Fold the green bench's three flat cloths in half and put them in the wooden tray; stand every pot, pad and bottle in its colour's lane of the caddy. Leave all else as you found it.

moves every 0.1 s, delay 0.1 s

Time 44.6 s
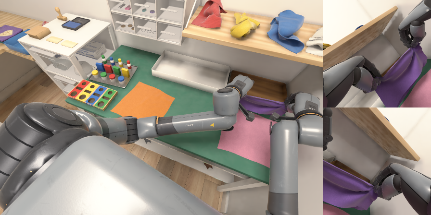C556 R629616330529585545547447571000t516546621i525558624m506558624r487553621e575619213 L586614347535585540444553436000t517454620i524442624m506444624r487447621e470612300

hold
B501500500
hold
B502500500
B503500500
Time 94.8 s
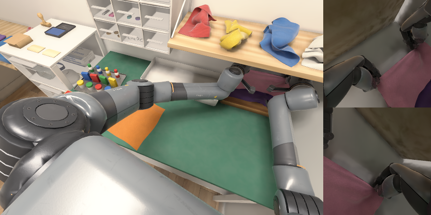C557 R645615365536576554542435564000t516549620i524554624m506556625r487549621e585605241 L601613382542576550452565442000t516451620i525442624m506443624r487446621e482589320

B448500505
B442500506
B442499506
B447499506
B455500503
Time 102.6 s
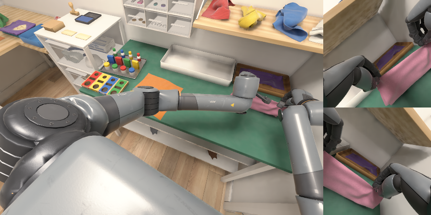C556 R639628340516595526549469582000t516550620i524554624m506556625r487549621e595607224 L599625363517595526448531420000t516450619i525442624m506443624r487446621e488591318

hold
hold
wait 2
Re493504503
Re482510509
Re476511513
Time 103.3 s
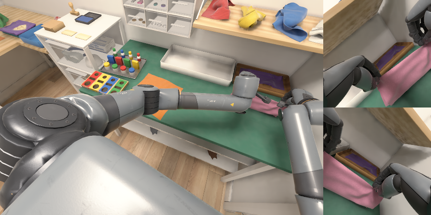C556 R639627341516595527549469581000t516550620i524554624m506556625r487549621e591609226 L598626363517595526448531420000t516450619i525442624m506443624r487446621e487591318

R500499500500500500500e475510514
Re476508514
hold
hold
hold
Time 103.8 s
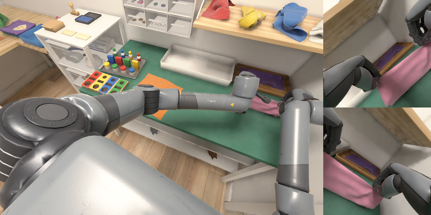C556 R639627340516595527549469582000t516550620i524554624m506556625r487549621e583612231 L599626363517595526448531420000t516450619i525442624m506443624r487446621e488591318

R500500500
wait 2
R500502499 L500501500500500501500
R500504498 L500502500499500501500
R499507497499500501500 L500504499
R498509496498500501500 L500506499499500501500
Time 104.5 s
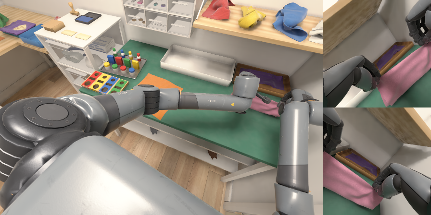C556 R639629340516595526549469582000t516550620i524554624m506556625r487549621e582612230 L599626363516595525448530420000t516450619i525442624m506443624r487446621e488591318

R498510495498500501500 L499508499499500501500
R498510494498500501500 L499508498498500501500
R498509494 L499508497498500502500
R498509494498500501500 L499508497498500502500r500501500
R497509494 L498508497498500501500
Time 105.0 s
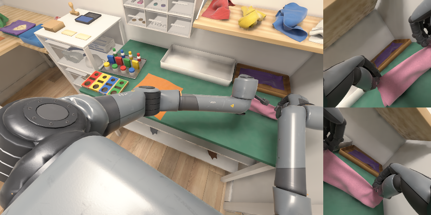C556 R638634337514596523549473583000t516550620i524554624m506556625r487549621e581614228 L598631362514596522447526419000t516450619i525442624m506443624r487446621e489592316

R497509494498500501500 L497508496498500501500
R497508494498500502500 L497508495498500501500
R498508494498500502500 L497509494498500502500
R498509493498500501500 L497509493498500502500
R498508493497500501500 L496508492498499501500
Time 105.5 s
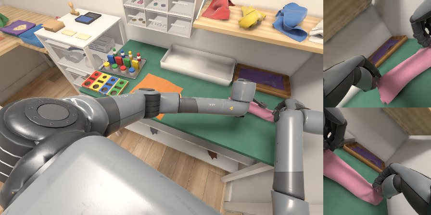C556 R636639334511597520550477584000t516550620i524554624m506556625r487549621e580615225 L597636359511598519447522418000t516450619i525442624m506443624r487447621e488594315

R497507494497500501500 L496508491498499501500
R497507494498500501500 L496509491498500502500
R497507493498500502500 L495509490498500502500
R497506493498500502500 L495508489498499501500
R498505494498500501500 L495508489497499501500
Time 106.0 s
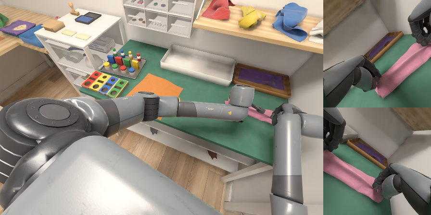C556 R635643330509598515551483584000t516550620i524554624m506556625r487549621e579616223 L594640354509598515447517417000t516450619i525442624m506443624r487447621e487596313

R498505494498500501500 L496507490
R498504496498500501500 L497505492499500501500
R499502497 L498504494499500501500
L499502497499500501500
hold
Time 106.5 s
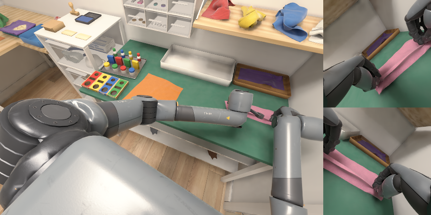C556 R634645327507599512551486585000t516550620i524554624m506556625r487549621e579616222 L593644350507599512447514416000t516450619i525442624m506443624r487447621e486598312

hold
hold
L500500500498499501500t505481489i499516493m500510495r500499500
L500501500497497502500t503494497i499510497m500505498r500497500
L499501499496497502500t501515503i500497500m500495500r499492500
